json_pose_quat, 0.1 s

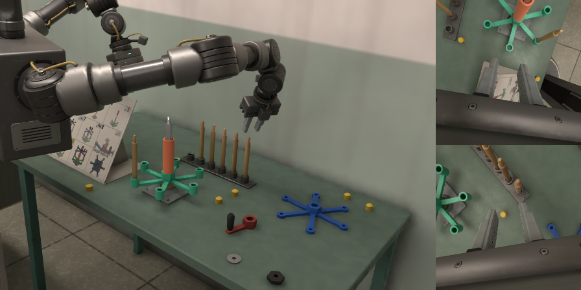R 674 -249 234, 8 43 -90, 98 -20 -1, 32. L 404 29 318, 15 -38 -91, -93 -38 0, 29. Base. Camera -204 -1303 766, 53 75 -40, 83 -56 6
{"right": {"position": [0.674, -0.249, 0.234], "rotation": [0.146, -0.755, -0.616, -0.173], "gripper": 0.032}, "left": {"position": [0.404, 0.029, 0.318], "rotation": [0.115, 0.811, -0.546, 0.172], "gripper": 0.029}, "base": [0.000, 0.000, 0.000]}

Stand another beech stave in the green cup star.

{"right": {"position": [0.699, -0.235, 0.215], "rotation": [0.130, -0.765, -0.609, -0.162]}, "left": {"position": [0.441, 0.072, 0.317], "rotation": [0.114, 0.812, -0.546, 0.172]}}
